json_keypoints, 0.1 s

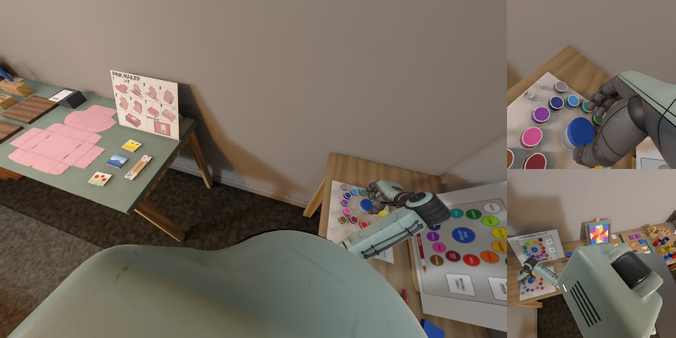R 603 -224 82, 0 0 -100, 98 21 0, 64, tips 19 14 149, 30 99 151, 8 94 149, -13 48 80. Base. Camera 92 36 765, 49 29 -82, 51 -86 0
{"arm": {"points": [603.1, -223.6, 201.7, 562.3, -232.3, 81.6, 644.2, -214.9, 81.7], "thumb": [18.9, 13.8, 149.2], "index": [30.0, 99.3, 150.6], "middle": [8.4, 94.2, 149.3], "ring": [-13.3, 48.4, 79.7]}, "base": [0.0, 0.0, 0.000]}

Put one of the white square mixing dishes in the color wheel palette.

{"arm": {"points": [603.1, -223.6, 201.6, 557.3, -233.3, 81.5, 649.1, -213.8, 81.6], "thumb": [19.9, -9.2, 149.2], "index": [23.0, 119.3, 150.6], "middle": [7.4, 54.2, 104.3], "ring": [-13.3, 48.3, 79.1]}, "base": [0.1, 0.0, 0.000]}
